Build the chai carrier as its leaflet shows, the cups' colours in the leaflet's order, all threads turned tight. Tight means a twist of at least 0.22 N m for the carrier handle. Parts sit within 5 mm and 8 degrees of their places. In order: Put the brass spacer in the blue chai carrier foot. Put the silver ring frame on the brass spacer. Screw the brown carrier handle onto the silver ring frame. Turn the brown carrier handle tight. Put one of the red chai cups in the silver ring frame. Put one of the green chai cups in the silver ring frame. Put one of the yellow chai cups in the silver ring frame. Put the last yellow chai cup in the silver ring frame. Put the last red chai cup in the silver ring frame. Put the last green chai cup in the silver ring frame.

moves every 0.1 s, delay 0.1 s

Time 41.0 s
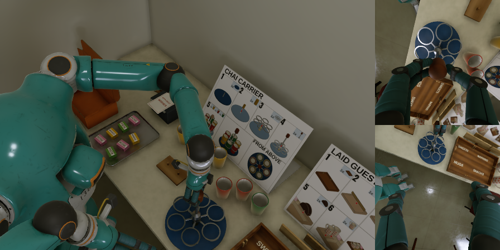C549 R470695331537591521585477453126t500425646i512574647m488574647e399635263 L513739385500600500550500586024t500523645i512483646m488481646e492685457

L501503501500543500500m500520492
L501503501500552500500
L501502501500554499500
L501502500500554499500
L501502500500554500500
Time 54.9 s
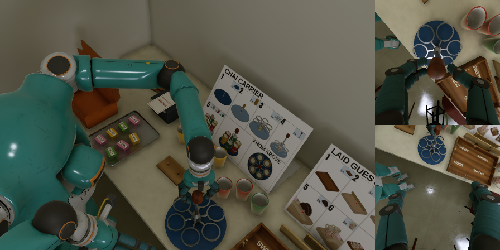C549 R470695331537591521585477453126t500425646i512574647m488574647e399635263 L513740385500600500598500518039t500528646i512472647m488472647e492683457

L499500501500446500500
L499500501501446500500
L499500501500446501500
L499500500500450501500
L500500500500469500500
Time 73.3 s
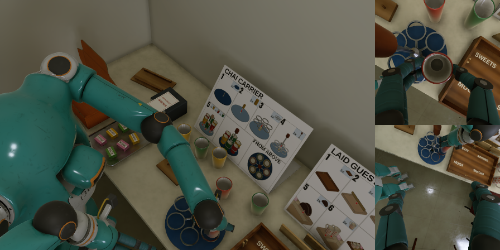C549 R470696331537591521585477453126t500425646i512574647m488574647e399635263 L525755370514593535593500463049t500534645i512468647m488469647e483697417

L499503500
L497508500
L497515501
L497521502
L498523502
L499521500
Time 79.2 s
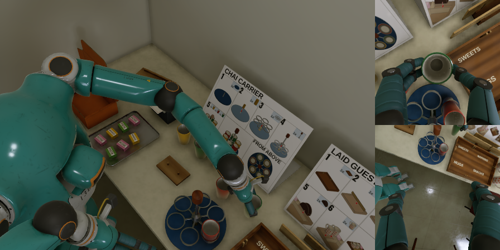C549 R470695331537591521585477453126t500425646i512574647m488574647e399635262 L555756386540592504510500401048t500533645i512467647m488468646e490695447

L465479468500496501500e500496485
L464482468500496501500e500495482
L462484468500496500500
L460486470500496500500
L457491474500496501500
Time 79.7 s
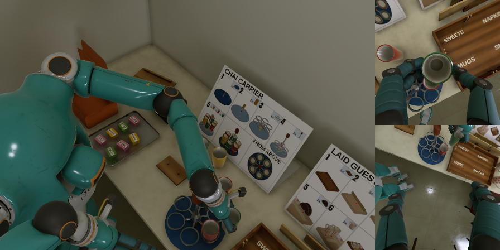C549 R470696331537591521585477453126t500425646i512574647m488574647e399635263 L535745369539592507518499402048t500533645i512467647m488468646e490692438

L456498480500496501500
L457503488501496500500
L462509497501497501500
L469513504500498501500
L477518510
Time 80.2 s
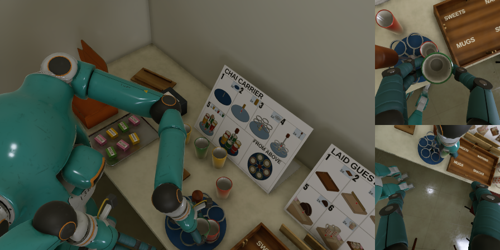C549 R470696331537591521585477453126t500425646i512574647m488574647e399635262 L512747362538592510525500403048t500533645i512467647m488468646e489695432

L483520513500499500500
L490518510e500505509
L496513505e501498504
L499506501e501497501
hold
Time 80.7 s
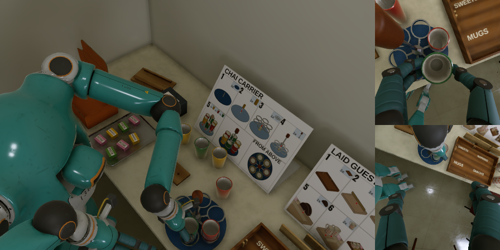C549 R470695331537591521585477453126t500425646i512574647m488574647e399635263 L506755367538592510526500403048t500533645i512467647m488468646e488699436

hold
hold
L501503501
L501508502
L501516503
L501521503
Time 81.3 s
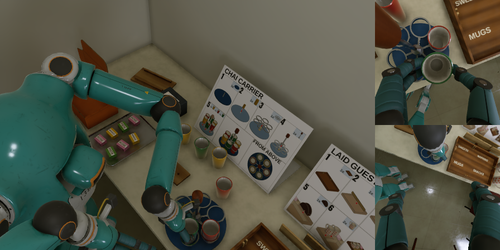C549 R470696331537591521585477453126t500425646i512574647m488574647e399635262 L506758367538592510526500403048t500533645i512467647m488468646e488699437

L500523502
L500521501
L500516500
L500510500
hold
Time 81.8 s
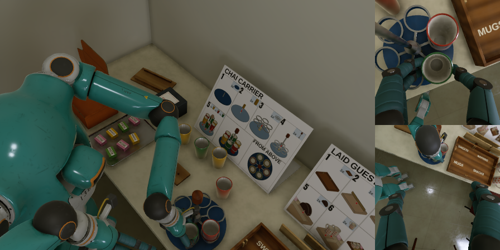C549 R470695331537591521585477453126t500425646i512574647m488574647e399635262 L507769368538592510526500403048t500532645i512467647m488468646e486705437

L499503500
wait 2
Lt500494499i500505499m500504500
L500501500t500501500i500501500m500500501
Lt500502500i500499500m500499500
Lt500503500i500497500m500497500
L499496500t500503500i500496500m500496500
L498490500500499500500t500508500i500492500m500492500
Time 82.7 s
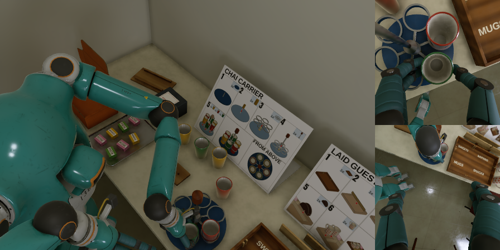C549 R470696331537591521585477453126t500425646i512574647m488574647e399635262 L507769368538592510526500403052t500535645i512466647m488467646e486705437

L498483502t500514500i500486500m500486500
L498478506499497499500t500513500i500488500
L500473513497494497500
L503471522496492496500
L510472528495492496500
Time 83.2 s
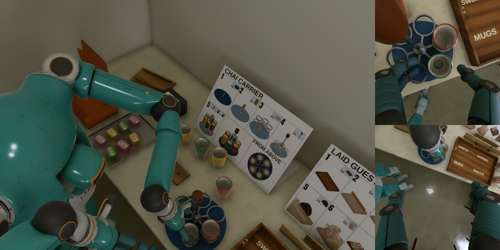C549 R470695331537591521585477453126t500425646i512574647m488574647e399635262 L506759371540591510531497405079t500549645i512452647m488453646e488701441

L519475531494494497500
L528480534495497500500
L533485536495501502500
L530491538496503502500
L523497541497505503500
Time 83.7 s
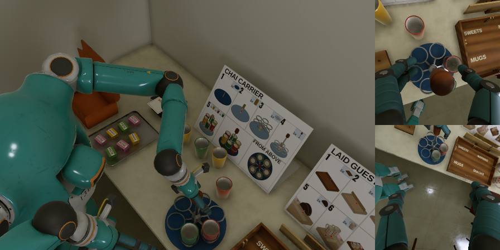C549 R470696331537591521585477453126t500425646i512574647m488574647e399635262 L518746388541591503538486409082t500550645i512451647m488452646e489694462

L514502545498506503500
L506506550499507503500
L498510552499507503500
L493511553500506502500
L489512553501506502500
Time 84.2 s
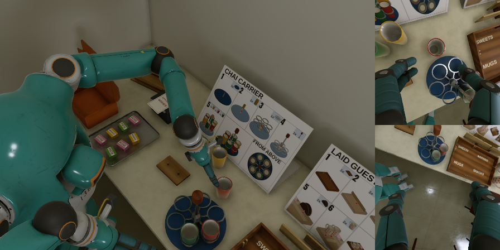C549 R470696331537591522585477453126t500425646i512574647m488574647e399635262 L524749417535593495527485405082t500550645i512451647m488452646e477691494

L486511551501506502500
L484510550502505502500
L483510550503504502500
L481510550504504501500
L478509549504504501500
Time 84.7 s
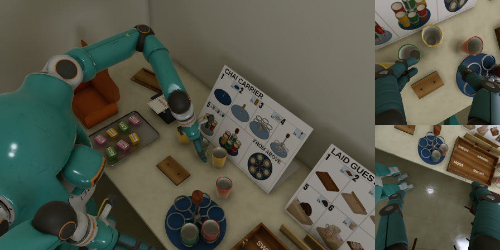C549 R470695331537591522585477453126t500425646i512574647m488574647e399635262 L516754443532595495519488402082t500550645i512451647m488452646e463686511

L476508547505503501500
L475507545505502500500
L477507540505502500500
L481508532504502500500
L488508521503501500500
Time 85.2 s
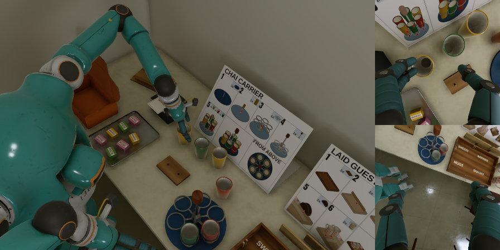C549 R469695331537591521585477453126t500425646i512574647m488574647e399635262 L502759470532595502513498401082t500550645i512451647m488452646e441673525

L495507511
L499504504
hold
hold
hold
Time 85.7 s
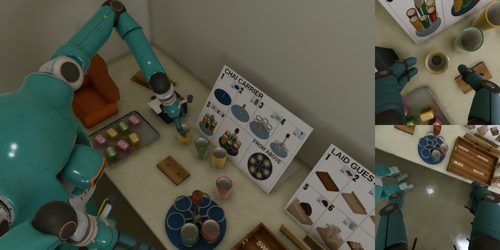C549 R470696331537591521585477453126t500425646i512574647m488574647e399635262 L500762475532595503512499401082t500550645i512451647m488452646e439672525

L502511500t500490500i500508500m500509500
L504520500t500486500i500512500m500512500
L504521501i500512500m500512500
L504517501t500489500i500512500m500512500
L502511500t500489500i500512500m500512500
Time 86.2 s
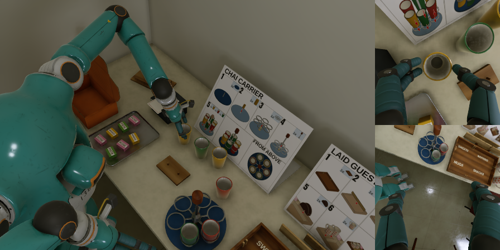C549 R470696331537591521585477453126t500425646i512574647m488574647e399635263 L502769475531595503512500401058t500537645i512462647m488463646e441677525

L501505500t500489500i500512500m500512500
Lt500499500i500504500m500501500
Lt500496499i500502499m500503499
Lt500491497i500505498m500506498
Lt500487497i500507498m500508498
hold
L500499500i500509499m500509499
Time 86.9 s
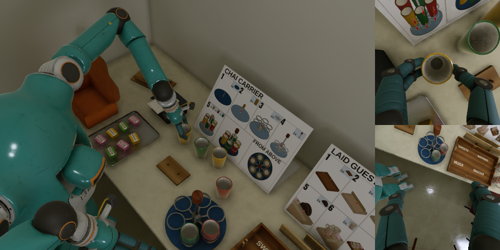C549 R470696331537591521585477453126t500425646i512574647m488574647e399635263 L502771475532595504512500401048t500533645i512468646m488468646e442679524

L500495500
L500491499
L500489497500501500500
L500490493
L499494484500503500500
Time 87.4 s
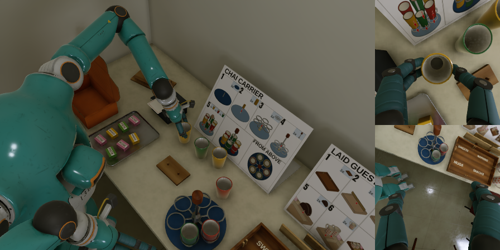C549 R470695331537591521585477453126t500425646i512574647m488574647e399635262 L502767474532595503512500401048t500533645i512468647m488468647e442678524

L499499474500506500500
L500501464500508500500e520516490
L501501456500510500500e526519485
L504499451500511500500e529521481
L505495450500511500500
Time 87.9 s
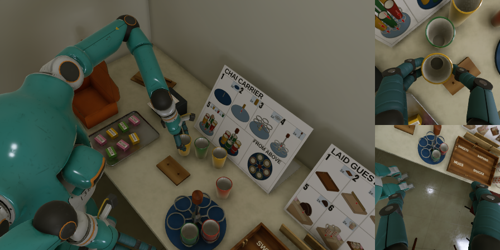C549 R470695331537591521585477453126t500425646i512574647m488574647e399635262 L502767455532595499498500400048t500533645i512468647m488468647e450684520

L504490450500511500500
L502486450500512500500
L500484451500512500500
L497483452499511500500
L493484452499511500500
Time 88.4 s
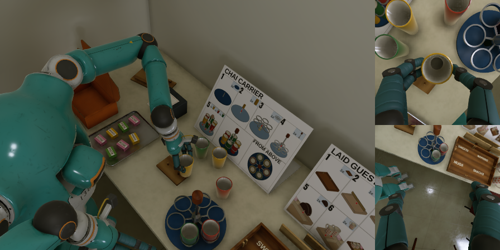C549 R470696331537591521585477453126t500425646i512574647m488574647e399635263 L503759425531595491474500403048t500533645i512468647m488468647e469694503

L489487451500511500500e527505464
L487491451500510500500e526505461
L487493451500510500500
L488495451500510501500
L491497452500509501500
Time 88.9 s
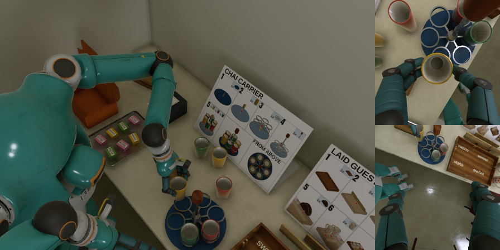C549 R470696331537591521585477453126t500425646i512574647m488574647e399635263 L497754400529595486457500410048t500533645i512468647m488468647e481696486

L494500458499508500500
L496502466499506500500
L498504478500504500500
L499505489
L500503496499501500500
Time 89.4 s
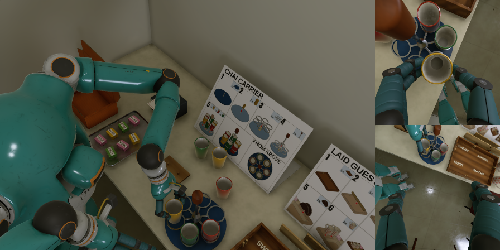C549 R470696331537591521585477453126t500425646i512574647m488574647e399635263 L494755381527595483447500415048t500533645i512468647m488468647e487700466

hold
hold
hold
L501504501501500500500
L502509501
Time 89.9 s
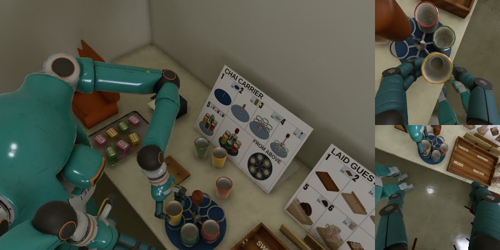C549 R470695331537591521585477453126t500425646i512574647m488574647e399635263 L494756381526595483446500416048t500533645i512468647m488468647e487700466

L502516501501500500500
L503521501502500500500
L502522500
L501521500
L500516500
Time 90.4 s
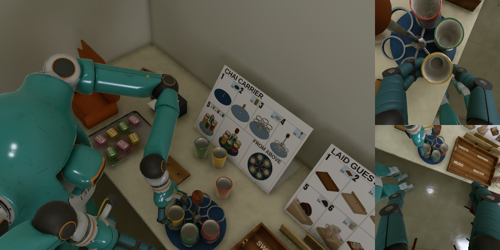C549 R470696331537591521585477453126t500425646i512574647m488574647e399635263 L495766382526595485446502416048t500533645i512468647m488468647e486704465

L500510500
L500505500
hold
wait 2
Lt500495499i500504499m500505499
L500502500t500501500i500500501m500501500
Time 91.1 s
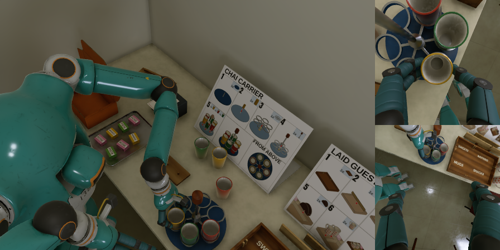C549 R469696331537591521585477453126t500425646i512574647m488574647e399635263 L496769381527595485446502416048t500532645i512468647m488468647e485706465

Lt500502500i500498500m500498500
L500500500t500503500i500497500m500497500
L500495500t500503500i500496500m500496500
L500490501t500507500i500493500m500492500
L500485502501499500500t500514500i500486500m500486500
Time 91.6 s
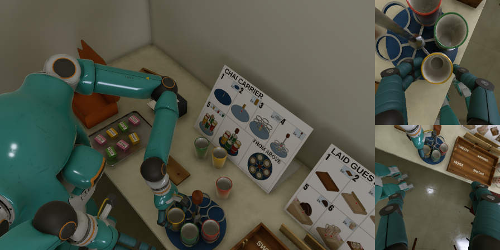C549 R470696331537591521585477453126t500425646i512574647m488574647e399635263 L496768382526595485446502416055t500536645i512464647m488464647e485706465

L502480502503497501500t500513500
L507475505506495502500
L512474509509494503500t500504500
L515480516510494503500
L517487523509494503500
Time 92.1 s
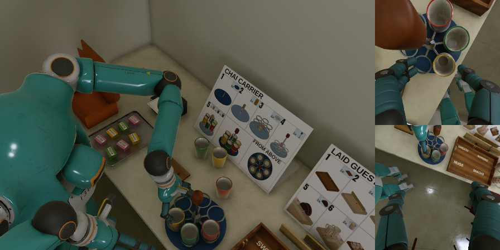C549 R470695331537591521585477453126t500425646i512574647m488574647e399635263 L499756385524597497453509412081t500549645i512451647m488452647e488698463

L521495533508494502500
L525502540507495501500
L526508543505497501500
L527511543503498500500
L528512543500500499500
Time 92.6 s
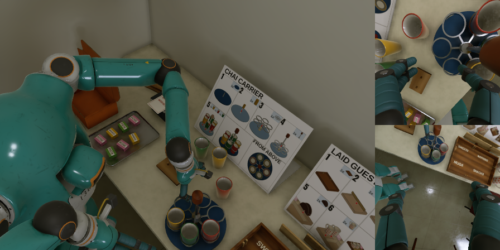C549 R470696331537591521585477453126t500425646i512574647m488574647e399635263 L512756406521597511460519410081t500550645i512451647m488452647e487693472

L528511543497503498500
L526508546493506497500
L524504548491507496500
L521500549489508496500
L517498547488509496500
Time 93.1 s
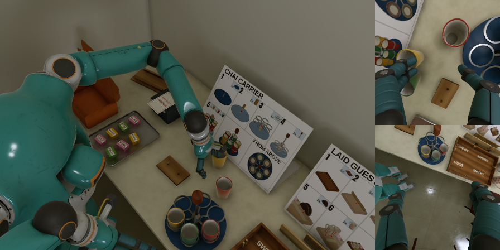C549 R470695331537591521585477453126t500425646i512574647m488574647e399635262 L526760431525597499453511413082t500550645i512451647m488451647e477691494

L514498541490508496500
L511501532492506497500
L508504519494504498500
L505506509
L502504503
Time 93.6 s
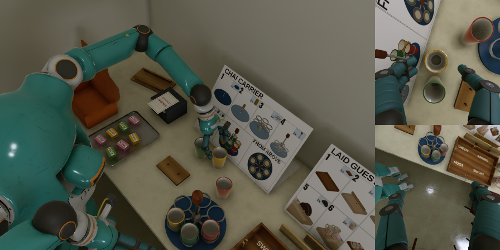C549 R470696331537591521585477453126t500425646i512574647m488574647e399635262 L533761448529594480443500418082t500550645i512451647m488451647e464687510

L500502500500500500500
hold
hold
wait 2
L502510498t500490500i500508500m500509500
L504519496t500486500i500511500m500512500
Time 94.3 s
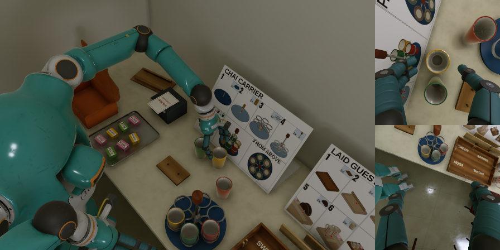C549 R470695331537591521585477453126t500425646i512574647m488574647e399635263 L533762448529594480443500418081t500550645i512451647m488452647e464688510

L505521496i500511500m500512500
L505517497t500489500i500512500m500512500
L502511498t500489500i500512500m500512500
L500505499t500489500i500512500m500512500
L500501500t500499500i500504500m500501500
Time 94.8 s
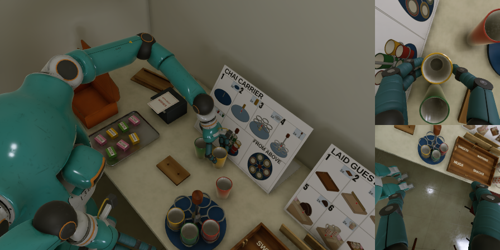C549 R470695331537591521585477453126t500425646i512574647m488574647e399635263 L535771446529594480443500418050t500533646i512467647m488467647e466693507

Lt500496499i500503499m500503499
Lt500491497i500506498m500506498
L500501500t500487497i500508498m500509498
hold
Li500509498m500510498
L500496500
L500490500
L500481497500502500500
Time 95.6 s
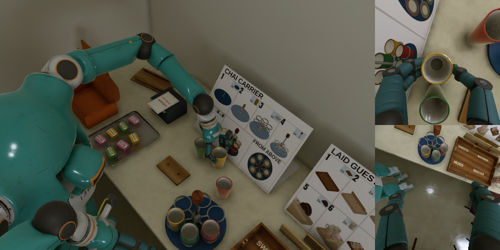C549 R470696331537591521585477453126t500425646i512574647m488574647e399635263 L535771446529594480443500418048t500533645i512468647m488468646e466693507

L499476493500505500500
L498471482500512500500
L497469473500518500500
L496468465500522500500
L496471461500525500500
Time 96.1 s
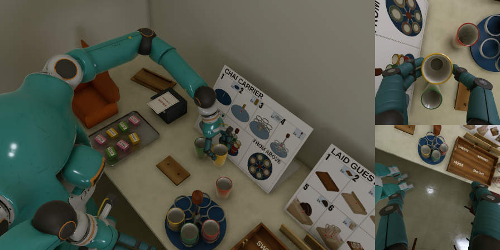C549 R470695331537591521585477453126t500425646i512574647m488574647e399635263 L534757439525594476430500428048t500533645i512468647m488468646e468687506

L497477457500526500500
L497485454499526500500
L498494452499527500500
L499500450500527500500e523504462
L499506450500527500500
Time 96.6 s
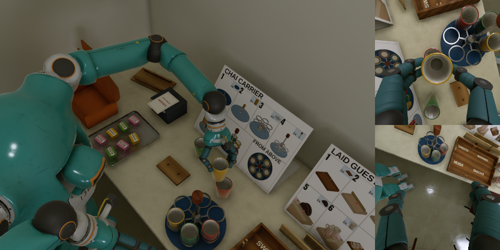C549 R470696331537591521585477453126t500425646i512574647m488574647e399635263 L532747414510594466404500471048t500533645i512468647m488468646e479687493

L500510452500526499500
L499516461500522499500
L500516470500517499500
L500514482500511500500
L500511491500505500500
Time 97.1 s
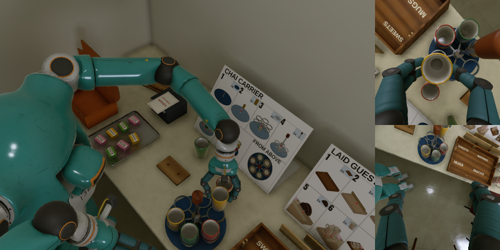C549 R470696331537591521585477453126t500425646i512574647m488574647e399635263 L531753391495594466401500515048t500533645i512468647m488468646e488692471

hold
hold
hold
hold
L499504500
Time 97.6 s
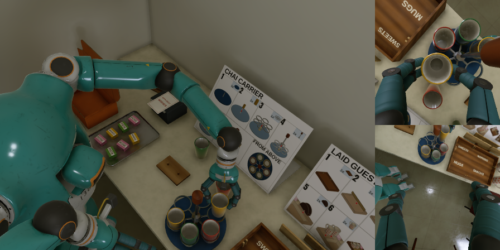C549 R470695331537591521585477453126t500425646i512574647m488574647e399635263 L531756389493594466402500519048t500533645i512468647m488468646e488693468

L498509500
L497516499
L497521499
L498523500
L499521500
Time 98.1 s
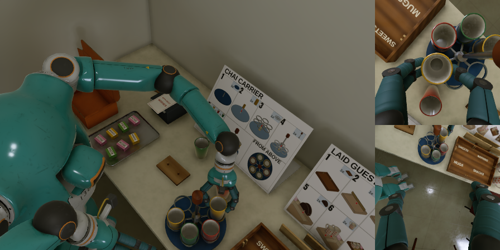C549 R470696331537591521585477453126t500425646i512574647m488574647e399635263 L530764388493594466402500519048t500533645i512468647m488468646e487698467

L500516500
L500511500
hold
hold
L500503501
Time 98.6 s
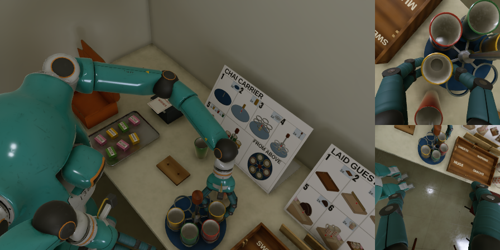C549 R469695331537591521585477453126t500425646i512574647m488574647e399635263 L530769388493594465402500519048t500533645i512468647m488468646e487701466

hold
Lt500491498i500506499m500507499
Lt500497500i500502500m500502500
L500502501t500501500i500499500m500499500
Lt500502500i500498500m500498500
L500500501t500503500i500497500m500497500
L500495501t500504500i500496500m500496500
L500490501t500512500i500488500m500488500
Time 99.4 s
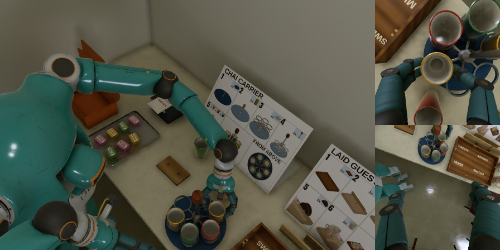C549 R470696331537591521585477453126t500425646i512574647m488574647e399635263 L530769389493594466402500519054t500536645i512465647m488465646e487700466

L501485505501497498500t500514500i500486500m500486500
L502482512503493496500m500489500
L504483522504487493500
L506485531504482491500
L508489539503478491500
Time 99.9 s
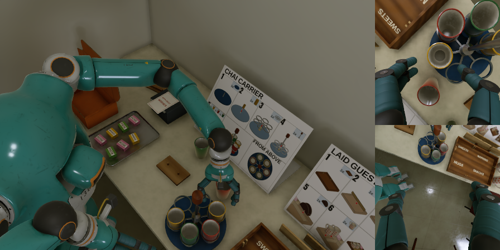C549 R470696331537591521585477453126t500425646i512574647m488574647e399635263 L532760398509595471401510501081t500550645i512452647m488452646e485693477

L508494543501476493500
L507500537498480496500
L506505526497486498500
L504509514498492499500
L502509505
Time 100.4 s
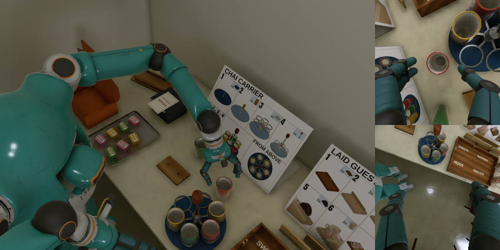C549 R470696331537591521585477453126t500425646i512574647m488574647e399635263 L536761415526593475406517469081t500550645i512451647m488452646e479692491

L501506501500499500500
hold
hold
hold
L501509498t500490500i500508500m500509500
L502518495t500486500i500512500m500512500
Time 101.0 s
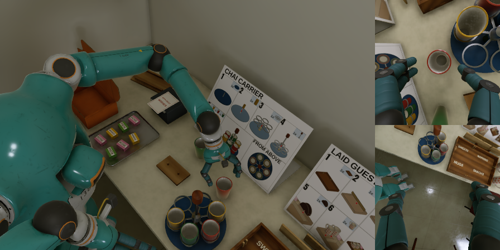C549 R470695331537591521585477453126t500425646i512574647m488574647e399635263 L536762415526593475407518468081t500550645i512451647m488452646e479694490

L502521495t500488500i500512500m500512500
L501517496t500490500i500512500m500512500
L500511498t500489500i500512500m500512500
L500504499t500489500i500512500m500512500
Lt500499500i500501500m500499500
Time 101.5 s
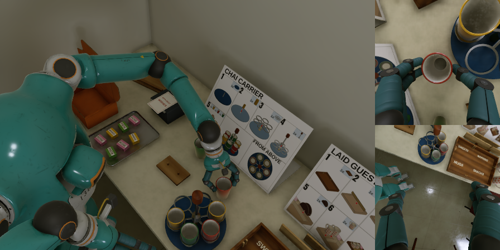C549 R470695331537591521585477453126t500425646i512574647m488574647e399635263 L537771413526593475407517468050t500534646i512466647m488468647e479698487

L500501500t500495498i500503499m500502499
Lt500491497i500506498m500505498
Lt500488497i500509498m500508498
Lt500489498i500509498
Lt500489498i500510498m500509499
L500496500
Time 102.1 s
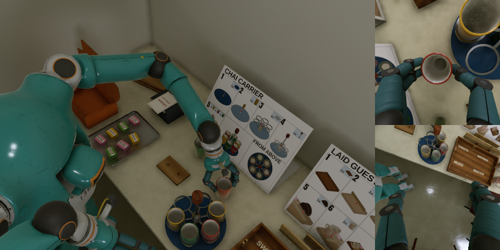C549 R470696331537591521585477453126t500425646i512574647m488574647e399635263 L537771413526593475407517468049t500533645i512466647m488468646e479698487

L500490499
L499482499
L495477498
L487473496500499500500
L481473494
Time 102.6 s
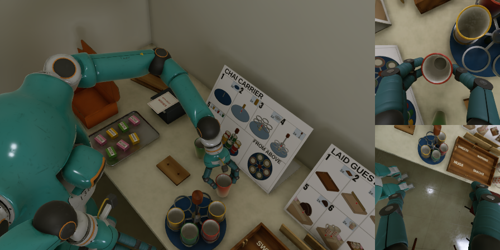C549 R470695331537591521585477453126t500425646i512574647m488574647e399635263 L536764413526593475407518468049t500533645i512467646m488469647e480694489

L475480491
L470488489500499501500
L464494485
L459498482500499500500
L457499482500498500500
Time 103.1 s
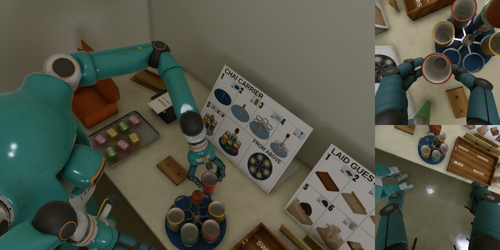C549 R470696331537591521585477453126t500425646i512574647m488574647e399635263 L519755406527593475408518466049t500533645i512467646m488469647e479691491

L460498484
L467499487
L476502491500499501500
L486504494
L494505497
